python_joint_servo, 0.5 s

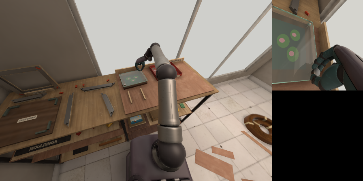R joints 4 62 3 33 34 80 -85, 728 80 68, 0 0 -100, 21 98 0, 12, tips 16 32 123, 23 58 125, 6 60 125, -10 40 63, -21 39 57. Torso joints 588. Base. Camera 20 150 609, 64 -3 -77, -5 -100 0
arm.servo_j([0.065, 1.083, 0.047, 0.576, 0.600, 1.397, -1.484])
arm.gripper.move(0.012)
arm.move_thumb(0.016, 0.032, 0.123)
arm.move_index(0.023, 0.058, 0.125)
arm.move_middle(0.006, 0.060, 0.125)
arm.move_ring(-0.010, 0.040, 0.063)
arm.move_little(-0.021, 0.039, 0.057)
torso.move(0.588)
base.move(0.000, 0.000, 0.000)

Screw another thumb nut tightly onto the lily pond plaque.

arm.servo_j([-0.249, 0.762, -0.329, 1.193, 0.602, 0.645, -0.588])
arm.gripper.move(0.000)
arm.move_thumb(0.017, 0.055, 0.114)
arm.move_index(0.021, 0.047, 0.121)
arm.move_middle(0.006, 0.049, 0.120)
arm.move_ring(-0.010, 0.040, 0.059)
arm.move_little(-0.020, 0.039, 0.052)
